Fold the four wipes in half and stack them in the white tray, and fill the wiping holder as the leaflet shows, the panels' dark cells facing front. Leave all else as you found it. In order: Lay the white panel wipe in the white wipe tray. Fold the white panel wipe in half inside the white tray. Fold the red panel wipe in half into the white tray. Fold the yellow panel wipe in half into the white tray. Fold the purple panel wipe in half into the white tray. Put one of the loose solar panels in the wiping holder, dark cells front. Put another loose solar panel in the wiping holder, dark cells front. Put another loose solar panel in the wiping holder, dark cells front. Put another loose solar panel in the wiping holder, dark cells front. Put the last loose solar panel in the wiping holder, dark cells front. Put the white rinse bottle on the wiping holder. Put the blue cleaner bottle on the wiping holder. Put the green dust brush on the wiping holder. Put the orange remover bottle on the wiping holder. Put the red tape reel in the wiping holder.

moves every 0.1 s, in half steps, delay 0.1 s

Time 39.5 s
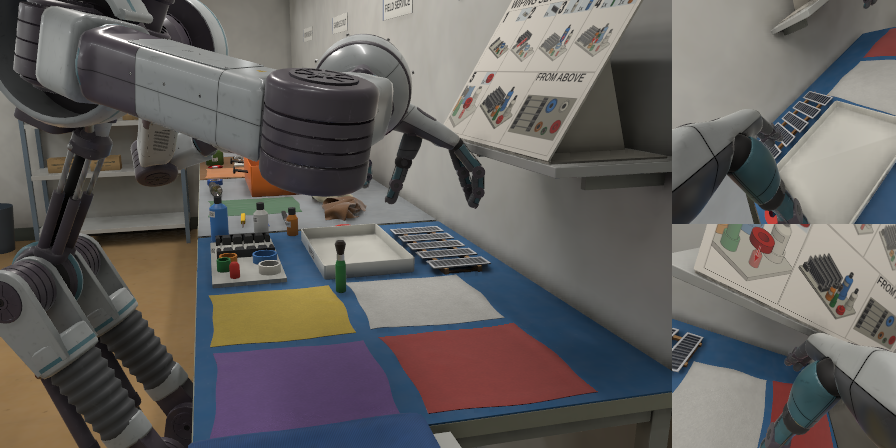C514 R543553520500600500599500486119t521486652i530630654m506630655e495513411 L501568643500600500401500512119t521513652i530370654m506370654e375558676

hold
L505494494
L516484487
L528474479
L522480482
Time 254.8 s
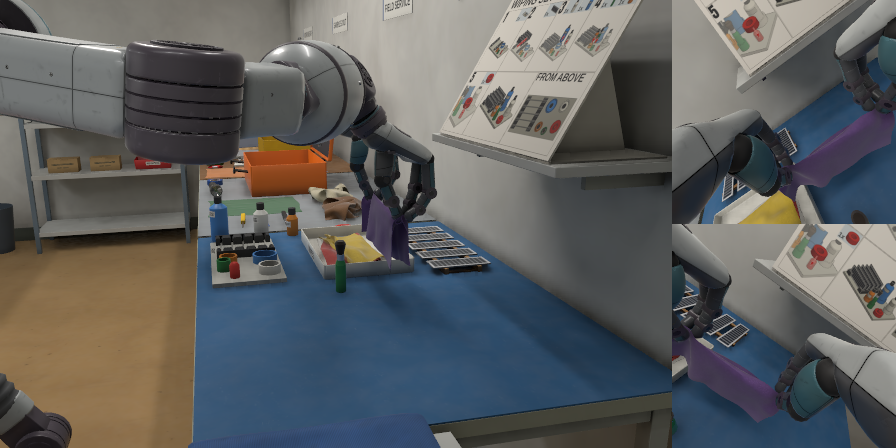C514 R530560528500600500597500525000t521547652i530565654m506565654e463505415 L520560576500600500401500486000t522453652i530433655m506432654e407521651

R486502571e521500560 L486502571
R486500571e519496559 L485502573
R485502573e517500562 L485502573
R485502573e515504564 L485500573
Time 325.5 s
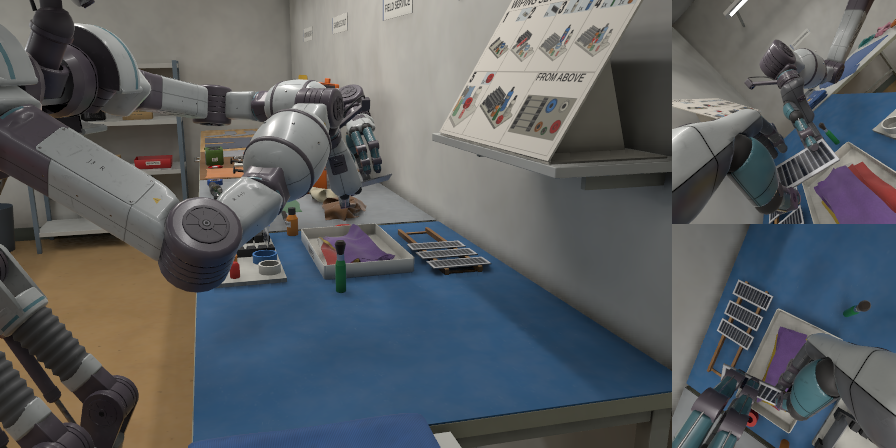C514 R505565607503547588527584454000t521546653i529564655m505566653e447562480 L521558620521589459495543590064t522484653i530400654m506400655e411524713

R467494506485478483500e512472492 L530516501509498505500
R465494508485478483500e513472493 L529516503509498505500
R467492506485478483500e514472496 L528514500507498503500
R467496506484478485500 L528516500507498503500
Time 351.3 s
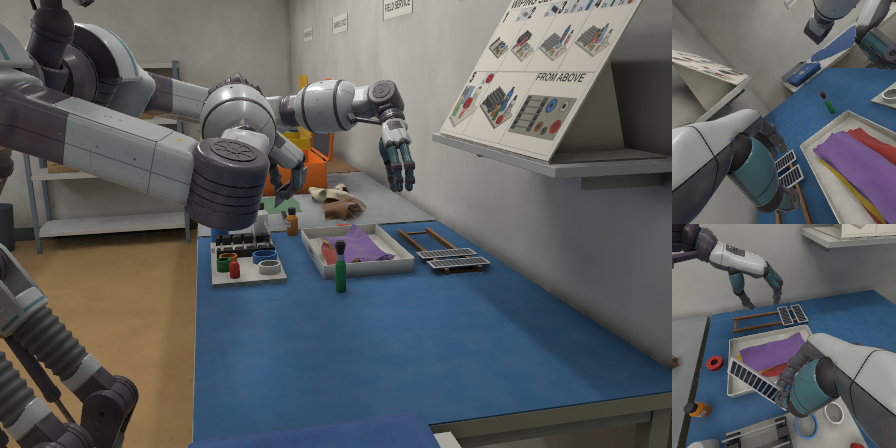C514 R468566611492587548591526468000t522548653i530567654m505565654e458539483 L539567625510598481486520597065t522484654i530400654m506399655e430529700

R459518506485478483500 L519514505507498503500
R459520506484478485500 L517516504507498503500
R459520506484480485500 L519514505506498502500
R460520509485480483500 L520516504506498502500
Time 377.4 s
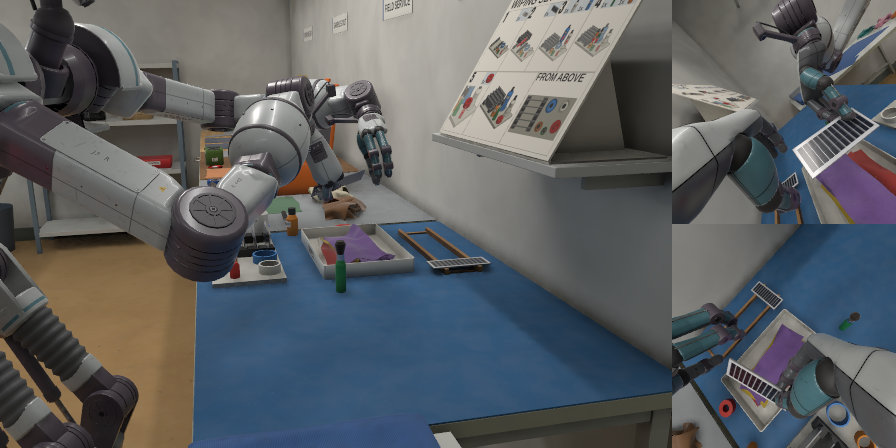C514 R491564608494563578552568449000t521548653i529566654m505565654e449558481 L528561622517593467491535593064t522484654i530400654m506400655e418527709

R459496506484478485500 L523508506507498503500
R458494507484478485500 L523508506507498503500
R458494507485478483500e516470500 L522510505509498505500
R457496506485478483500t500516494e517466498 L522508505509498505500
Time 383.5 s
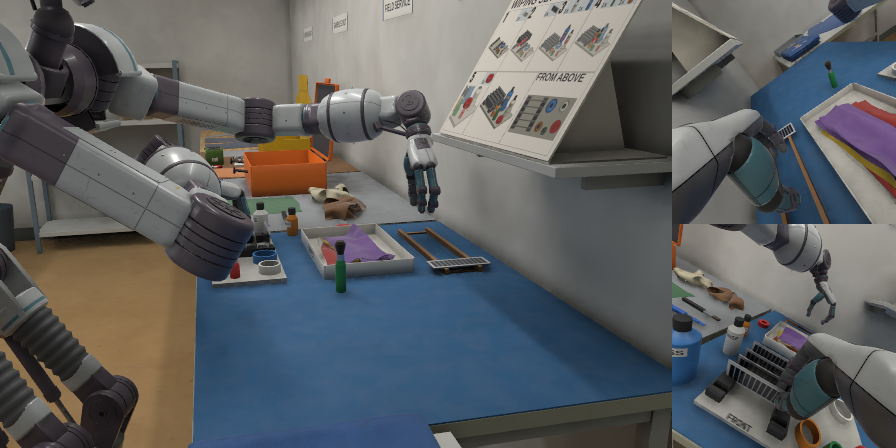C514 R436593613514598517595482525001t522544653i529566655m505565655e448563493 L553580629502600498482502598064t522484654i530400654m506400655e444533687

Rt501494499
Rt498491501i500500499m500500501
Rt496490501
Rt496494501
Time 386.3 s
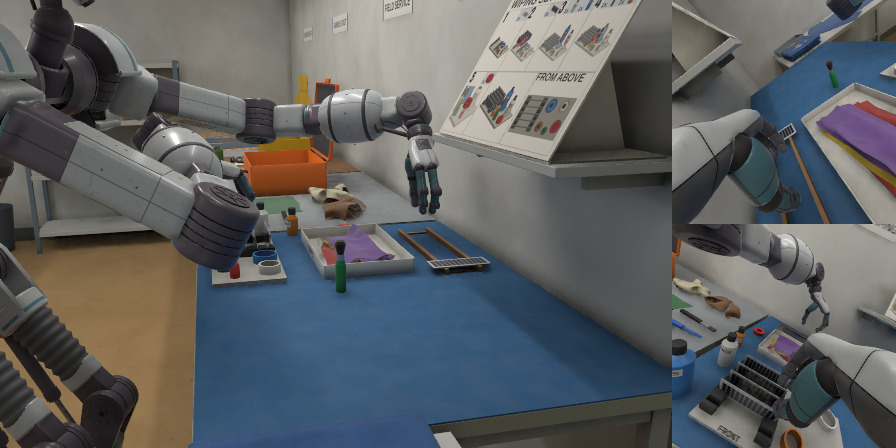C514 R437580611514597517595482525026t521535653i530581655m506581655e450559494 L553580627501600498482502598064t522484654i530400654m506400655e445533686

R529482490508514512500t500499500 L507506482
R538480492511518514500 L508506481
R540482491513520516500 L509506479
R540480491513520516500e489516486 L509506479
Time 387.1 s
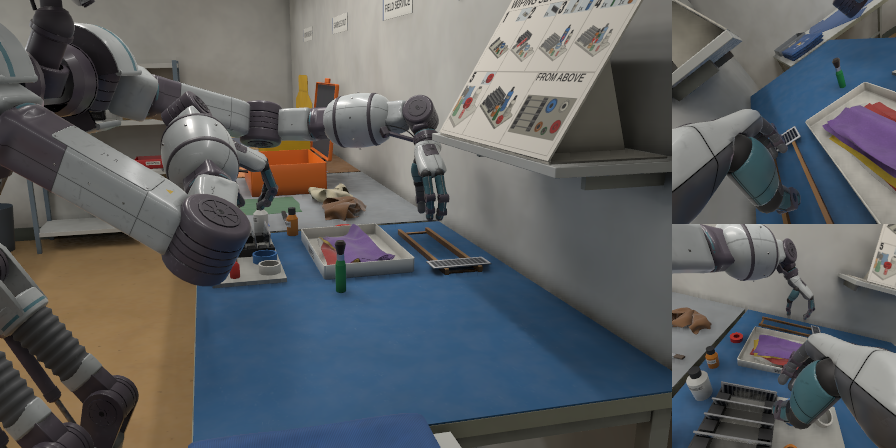C514 R451571608499595532600501498028t521534653i530582655m506582655e447563488 L557583619501600498482502598064t522484654i530400654m506400655e449535681

R540480489513522516500e516464477 L508506481
R540480491513520516500e515464476 L506506479
R540482491513520516500e515464476 L506508479
R539482490513520516500e515462476 L508508481
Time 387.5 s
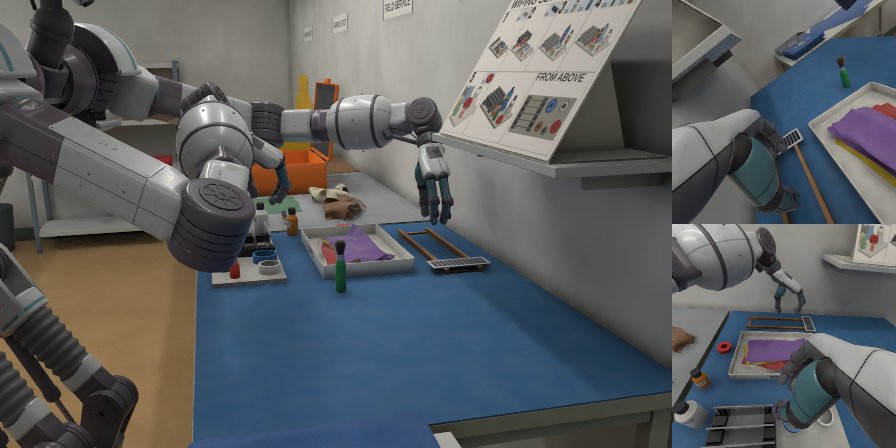C514 R459567607494591542598514484028t521534653i530582655m506582655e451555483 L558584615501600498482502598064t522484654i530400654m506400655e451535679

R539482490513520516500e513462474 L508506481
R538482492515520517500e511462473 L509504479
R538484492515520517500e510466475 L509506476
R539488490513520516500e502488481 L510510475e513498484
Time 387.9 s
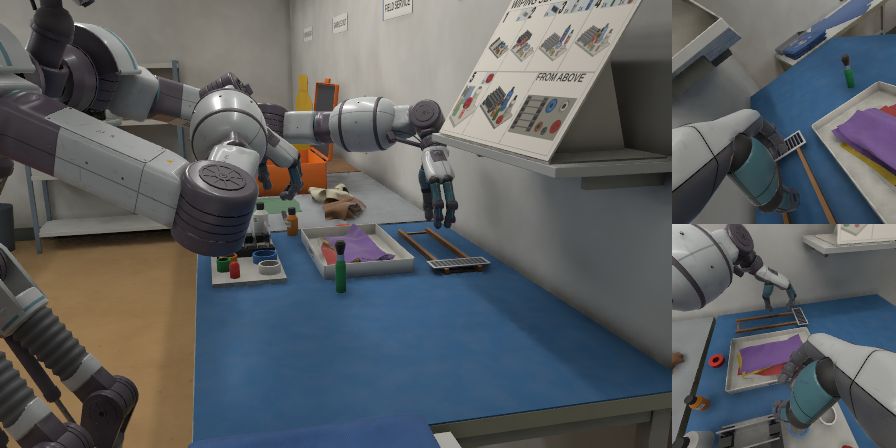C514 R467563606490585552592528471028t521534653i530582655m506582655e453548478 L560585611501600498482502598064t522484654i530400654m506400655e453536676

R540494491512520517500e493510489 L511508473
R540498491513520519500e488522493 L514508470
R539500490515520517500e486524491 L512510469
R539500490513520516500 L512510469
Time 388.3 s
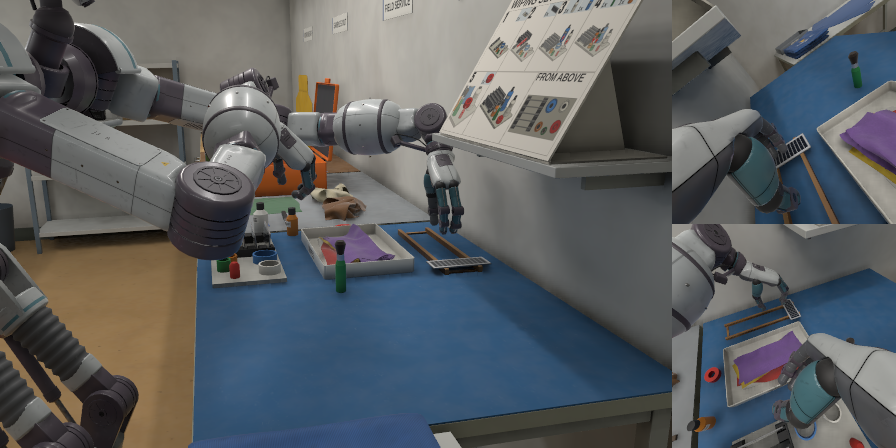C514 R475562604488578561582542462028t521534653i530582655m506582655e453548475 L563587605501600498482502598064t522484654i530400654m506400655e456536672

R538502492513520516500 L512508469
R539500493513522516500 L511510468
R538500492513522516500 L512510469
R538500492513520516500 L514510467
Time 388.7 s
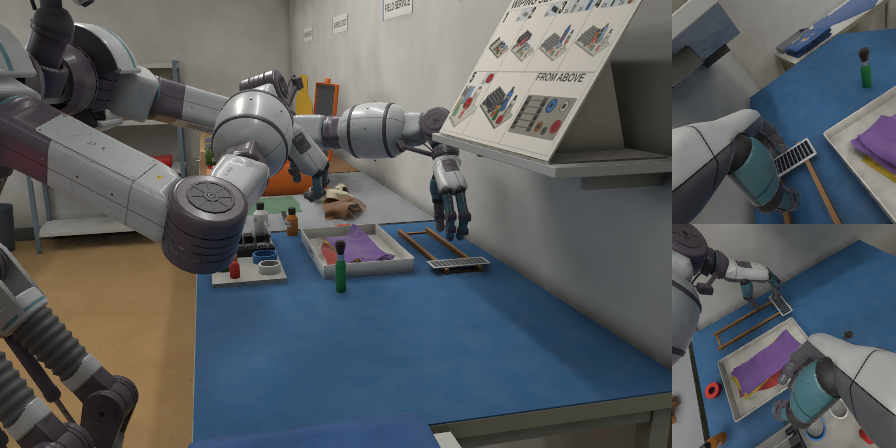C514 R484561603489570570570556455028t521534653i530582655m506582655e450553474 L565589598501600498482502598064t522484654i530400654m506400655e459537666

R538502492515520517500 L514510467
R538502492515522517500e491516498 L512510469
R538500492513522516500 L512510469
R538500492513520516500 L513510472
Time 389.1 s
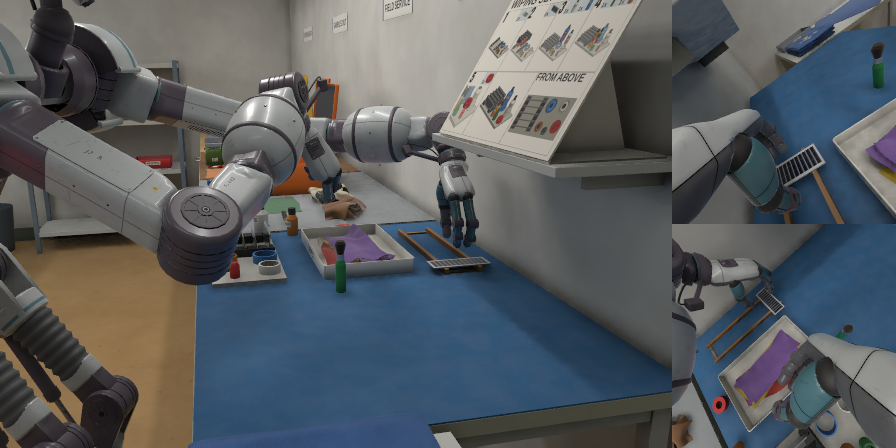C514 R492561601492561579555568452028t521534653i530582655m506582655e448557474 L568591591501600498482502598064t522484654i530400654m506400655e462539661

R536500493513520516500 L510510475
R535500492513520516500 L507512482
R533502494513518513500 L503512490
R532504495513518513500 L503514497
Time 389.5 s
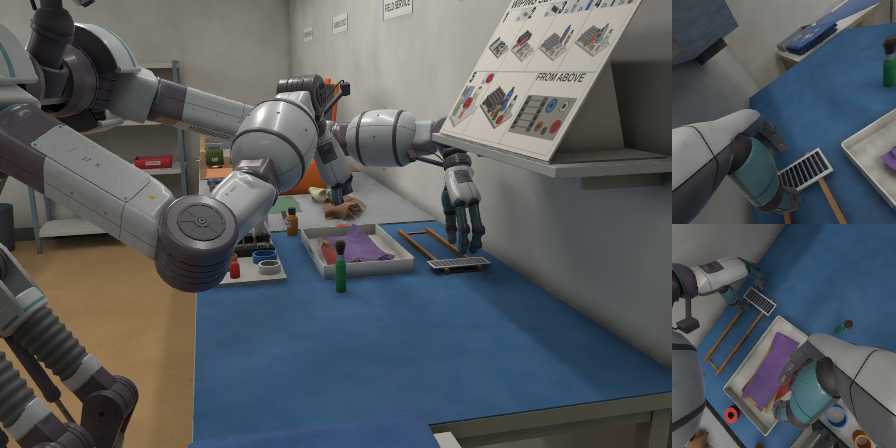C514 R500561600497553585539579452028t521534653i530582655m506582655e446561475 L570594587501600498482502598064t522484654i530400654m506400655e465539656

R531504494511518514500 L502516501
R531502494511518514500 L499516502
R525502495510516510500 L500512500
R518502497507512508500 L500508500
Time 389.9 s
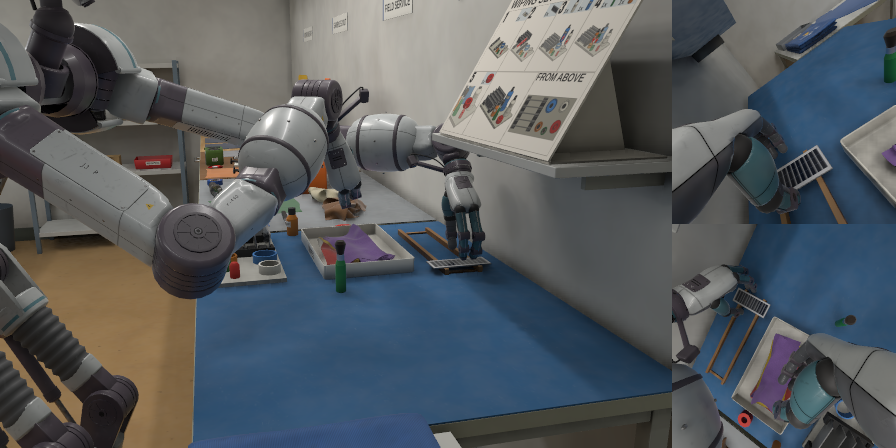C514 R507561599504545589523586456028t521534653i530582655m506582655e444565477 L570597587501600498482502598064t522484654i530400654m506400655e465541655

R508500499
R503500500502502501500
hold
L500502500
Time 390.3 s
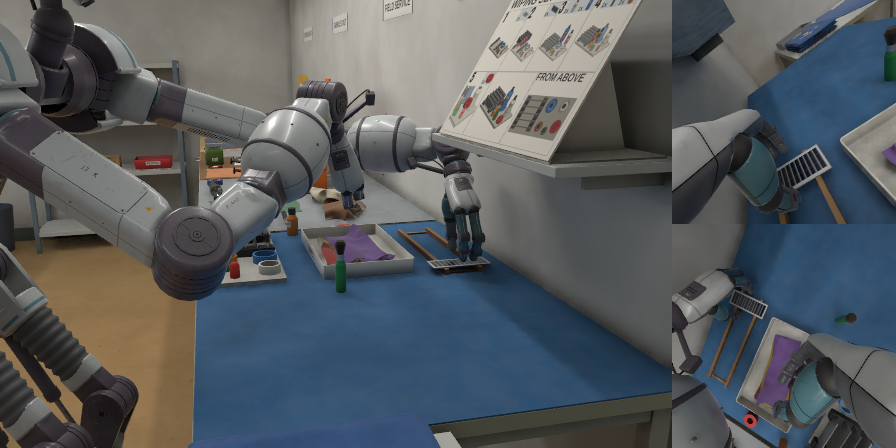C514 R508562599506543590521588457028t521534653i530582655m506582655e444566478 L570598587501600498482502598064t522484654i530400654m506400655e464541655

hold
hold
L500504500
L500508500
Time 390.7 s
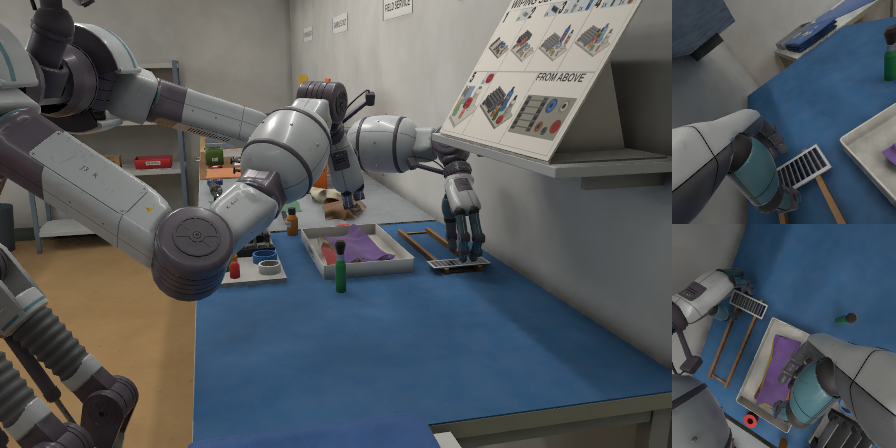C514 R508561598506543590521588457028t521534653i530582655m506582655e444566478 L570598586501600498482502598064t522484654i530400654m506400655e464541654

L500514500
L502518501
L502520501
L500516500
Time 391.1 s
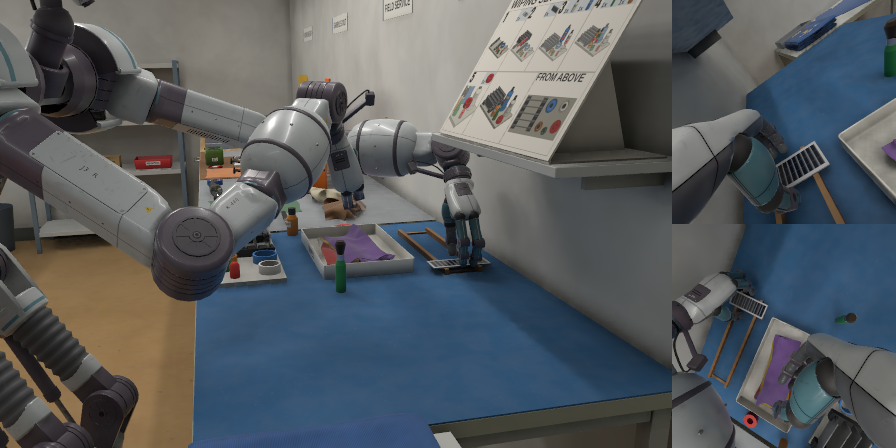C514 R508562598506543590521588456028t521534653i530582655m506582655e444566478 L570602587501600498482502598064t522484654i530400654m506400655e464543653

L500510500
L500508500
L500508500
L500510500
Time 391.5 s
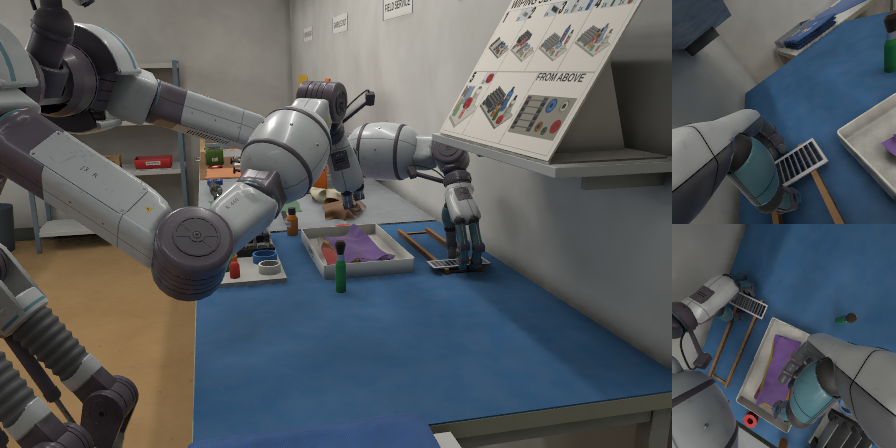C514 R508561598506543590521588456028t521534653i530582655m506582655e444566478 L570604587501600498482502598064t522484654i530400654m506400655e464544653

L500508500
hold
L500502500
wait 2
Lt500496500i500503501m500504500
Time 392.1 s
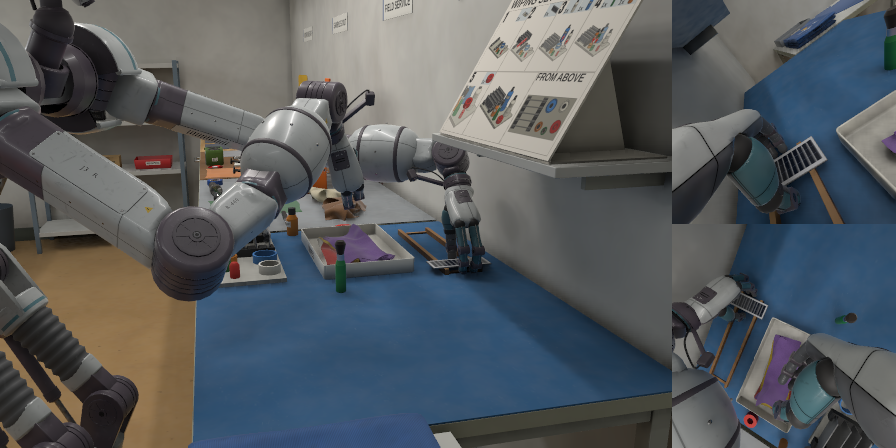C514 R508561598506543590521588456028t521534653i530582655m506582655e444566478 L570605587501600498482502598064t522484654i530400654m506400655e464544653

Lt500493500i500507501m500507500
Lt500490500i500505500m500505500
Lt499496500i500506500m500506500
Lt500496500i500504500m500505500
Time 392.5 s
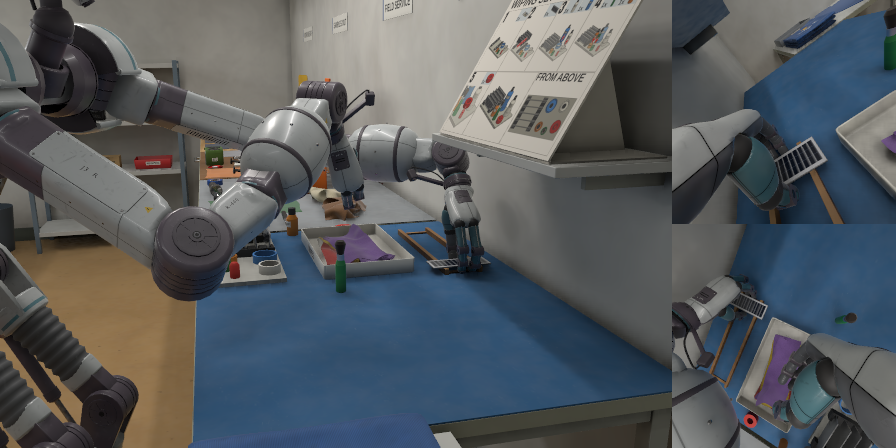C514 R508561598506543590521588456028t521534653i530582655m506582655e444566478 L570605587501600498482502598051t522478654i530407655m506406655e464544653

Lt500499499i500502499m500501499
Lt500495499i500503499
Lt500494498
Lt500493499i500503500m500501500
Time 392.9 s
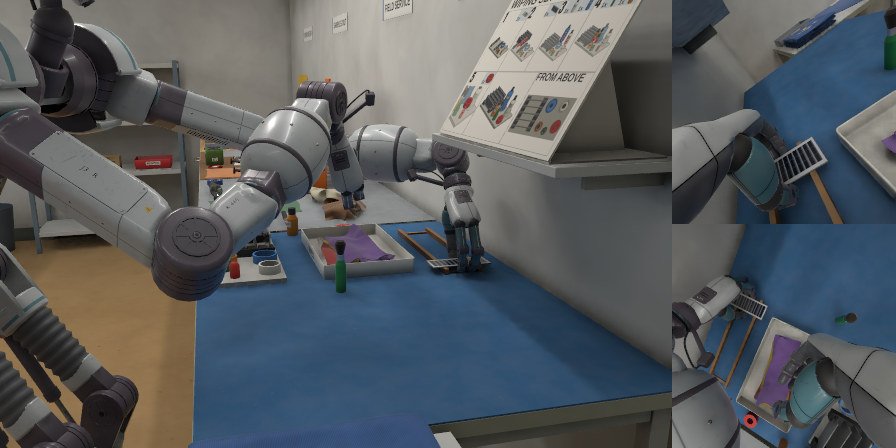C514 R508562598506543590521588456028t521534653i530582655m506582655e444566478 L570605587501600498482502598049t522477653i530408654m506407654e464544653

Lm500502500
Lt500495500i500504500
hold
hold
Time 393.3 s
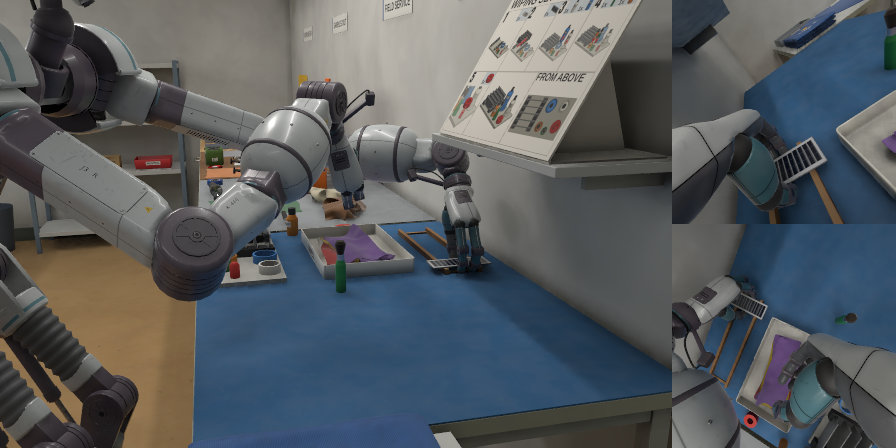C514 R508561598506543590521588456028t521534653i530582655m506582655e444566478 L570605587501600498482502598048t521476653i530408655m506407654e464544653

L500498500e502492504
L500496500
L500492500
L500490500
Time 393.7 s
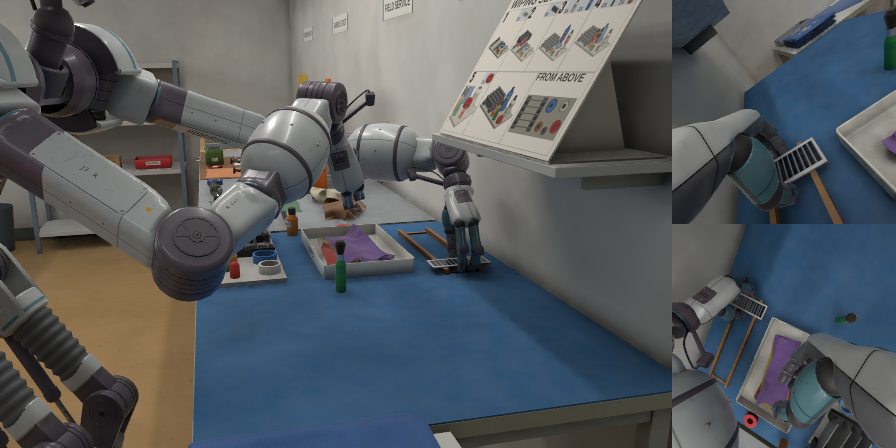C514 R508562598506543590521588456028t521534653i530582655m506582655e444566478 L570604587501600498482502598049t521476653i530408655m506407654e464543653

L500490500
L500490500
L500492500
L500494500
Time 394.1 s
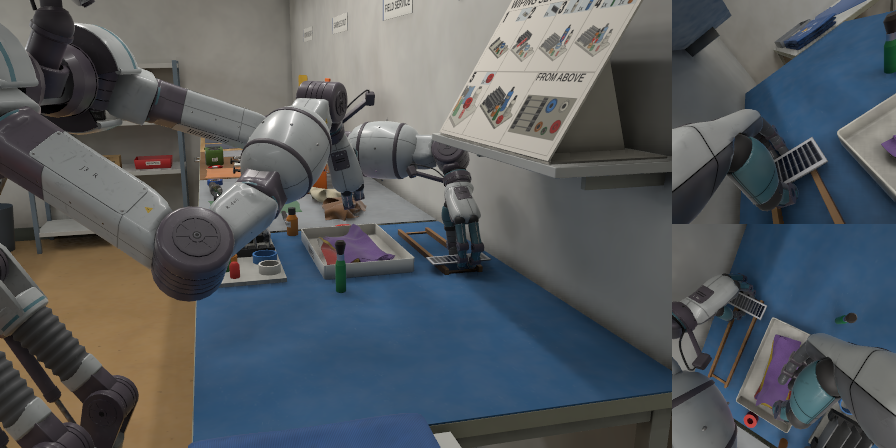C514 R508561598506543590521588456028t521534653i530582655m506582655e444566478 L570602587501600498482502598049t521476653i530408655m506407654e464543654

hold
hold
hold
L497494503
L495486509
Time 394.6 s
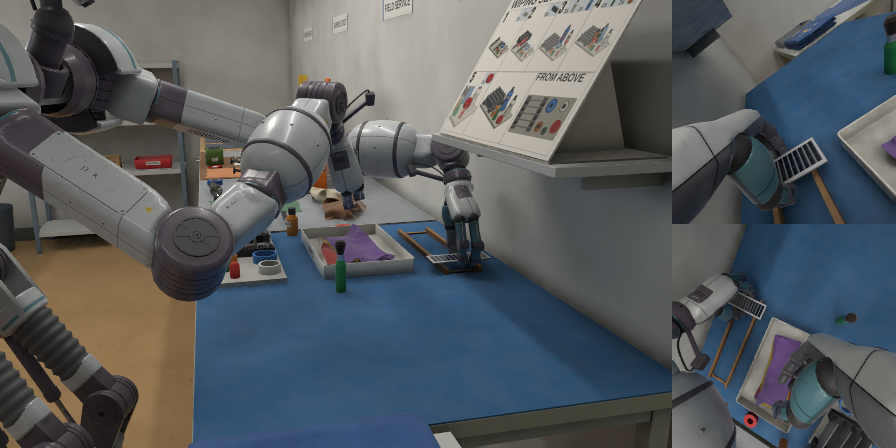C514 R508562598506543590521588456028t521534653i530582655m506582655e444566478 L570602587501600498482502598049t521476653i530408655m506407654e464542654

L490478515
L485472521
L477468528498500499500
L472464534494502498500t502495499
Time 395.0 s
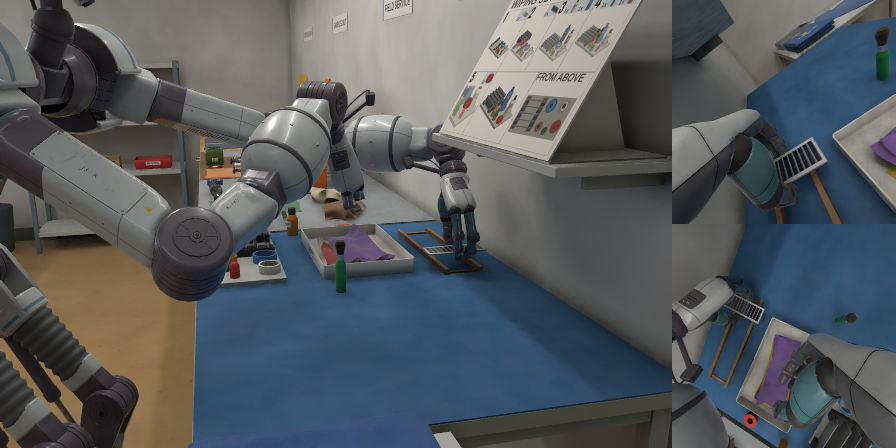C514 R508561598506543590521588457028t521534653i530582655m506582655e444566478 L568597590502600498482502598049t521476653i530408655m506407654e463541658

L463462542490502497500
L455458549488502496500
L451458551487502494500e446494577
L451456551487504494500e446490572
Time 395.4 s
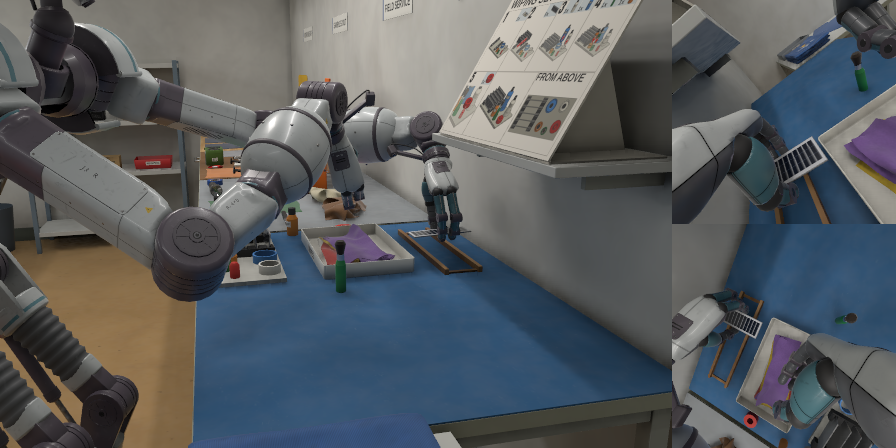C514 R508562598506543590521588457028t521534653i530582655m506582655e444566478 L558587600506599490483511598048t523476653i530408655m506408654e452540675

Re503494497 L453458549487504494500e446490567
L453458549487502494500
L453458549487502494500t499495500i499504499
L451460548487504494500
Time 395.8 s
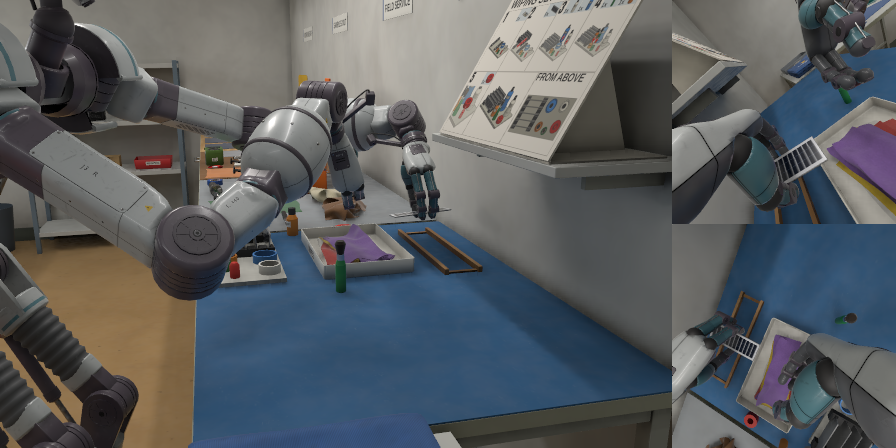C514 R508562598506543590521588457028t521534653i530582655m506582655e444565477 L548578610512598481486520597048t523477653i530408655m506408654e440538689

L450464539487504494500
L450468529485504496500
L449476515485504496500
L447480506487502494500e446486541
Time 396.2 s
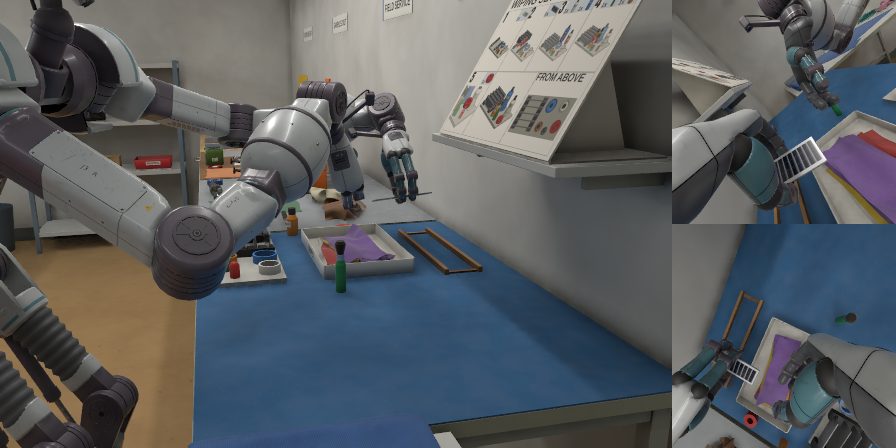C514 R508561598506543590521588457028t521534653i530582655m506582655e444565477 L539571616515595473489529595048t522477653i529409655m506408654e431537697

L444484499487502494500e447482540
L446482500487504494500
L446484500487504494500
L448486501487502494500
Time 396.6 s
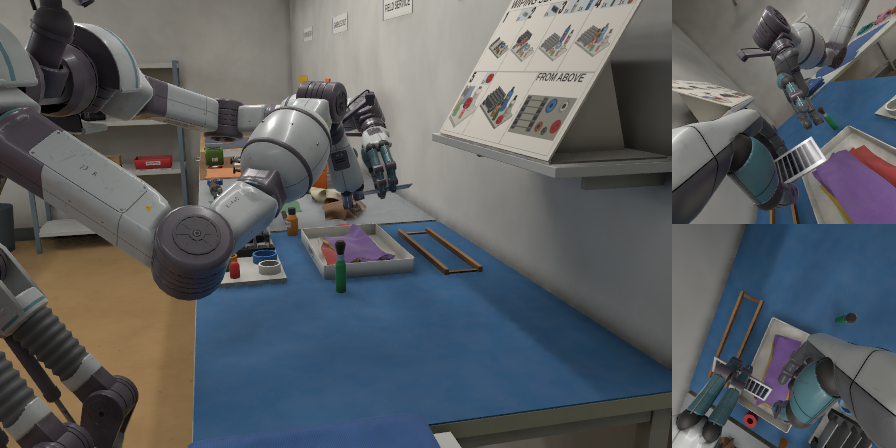C514 R508561598506543590521588457028t521534653i530582655m506582655e444565477 L528567616519591464493538592048t522477653i529409655m506408654e419533706

L456488500488502496500
L469490500490502497500
L484496500
L496500499
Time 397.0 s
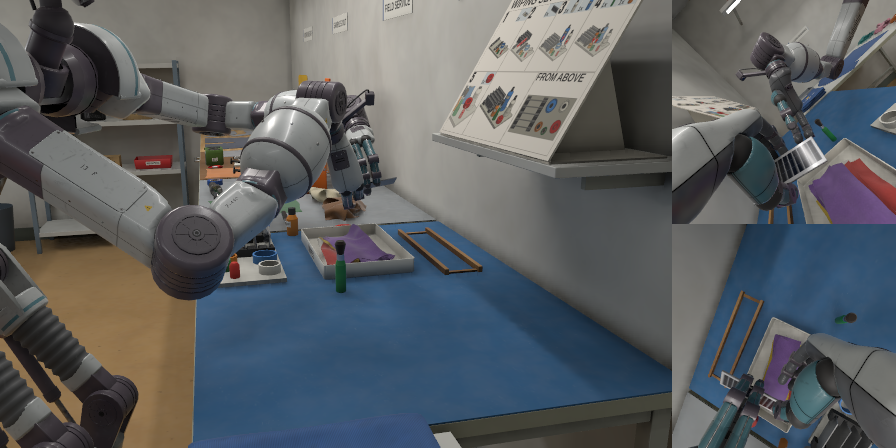C514 R508561598506543590521588457028t521534653i530582655m506582655e444565477 L519565616522588457495545589048t522477653i529409655m506408654e410530711

hold
hold
R499500504
R500502510
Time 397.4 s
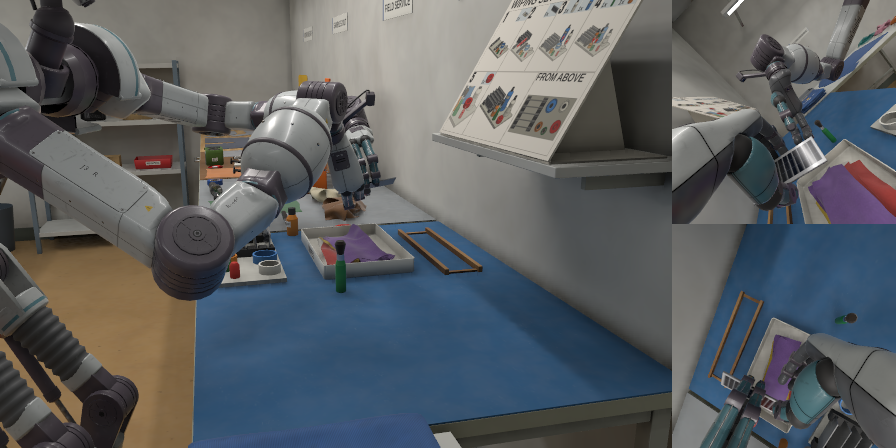C514 R508562599506543590521588457028t521534653i530582655m506582655e444565477 L519565616522587457495545589048t522477653i529409655m506408654e410530712

R500506516499500502500
R499508520
R499508520
R501508518499502502500
